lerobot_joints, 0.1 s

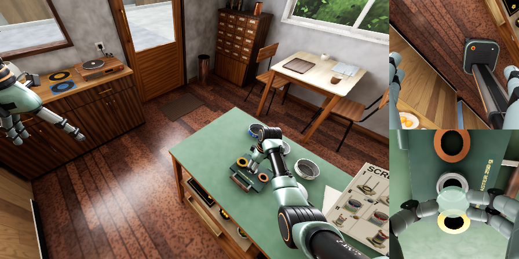R joints 26 8 69 7 -94 -142, 561 -302 65, 2 0 -100, -76 65 -2, 31, tips 0 -27 130, 12 21 130, -12 21 131. L joints -5 143 117 -42 65 -73, 412 362 472, 0 0 -100, 0 -100 0, 126, tips 0 75 145, 12 -74 147, -12 -74 147. Torso joints 820. Base. Camera 135 -1 782, 69 -1 -72, -2 -100 0
{"right_j1.pos": 26.2, "right_j2.pos": 8.1, "right_j3.pos": 69.4, "right_j4.pos": 7.4, "right_j5.pos": -94.4, "right_j6.pos": -142.2, "right_grip.pos": 24, "right_thumb_x.pos": 0.0, "right_thumb_y.pos": -26.6, "right_thumb_z.pos": 129.8, "right_index_x.pos": 11.5, "right_index_y.pos": 21.2, "right_index_z.pos": 130.0, "right_middle_x.pos": -11.5, "right_middle_y.pos": 21.4, "right_middle_z.pos": 130.6, "left_j1.pos": -4.7, "left_j2.pos": 143.0, "left_j3.pos": 116.6, "left_j4.pos": -41.5, "left_j5.pos": 64.5, "left_j6.pos": -72.7, "left_grip.pos": 100, "left_thumb_x.pos": 0.0, "left_thumb_y.pos": 75.1, "left_thumb_z.pos": 145.4, "left_index_x.pos": 11.5, "left_index_y.pos": -74.1, "left_index_z.pos": 146.5, "left_middle_x.pos": -11.5, "left_middle_y.pos": -74.1, "left_middle_z.pos": 146.5, "t1.pos": 820.1, "forward.pos": 0.0, "left.pos": 0.0, "turn_left.pos": 0.0}

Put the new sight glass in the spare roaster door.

{"right_j1.pos": 27.3, "right_j2.pos": 8.1, "right_j3.pos": 65.2, "right_j4.pos": 7.4, "right_j5.pos": -92.3, "right_j6.pos": -142.7, "right_grip.pos": 13, "right_thumb_x.pos": 0.0, "right_thumb_y.pos": -21.2, "right_thumb_z.pos": 128.0, "right_index_x.pos": 11.5, "right_index_y.pos": 16.8, "right_index_z.pos": 128.2, "right_middle_x.pos": -11.5, "right_middle_y.pos": 17.0, "right_middle_z.pos": 128.5, "left_j1.pos": -4.5, "left_j2.pos": 142.9, "left_j3.pos": 116.7, "left_j4.pos": -41.6, "left_j5.pos": 64.6, "left_j6.pos": -72.6, "left_grip.pos": 100, "left_thumb_x.pos": 0.0, "left_thumb_y.pos": 75.2, "left_thumb_z.pos": 145.4, "left_index_x.pos": 11.5, "left_index_y.pos": -74.1, "left_index_z.pos": 146.5, "left_middle_x.pos": -11.5, "left_middle_y.pos": -74.1, "left_middle_z.pos": 146.5, "t1.pos": 820.1, "forward.pos": 0.1, "left.pos": 0.0, "turn_left.pos": 0.0}
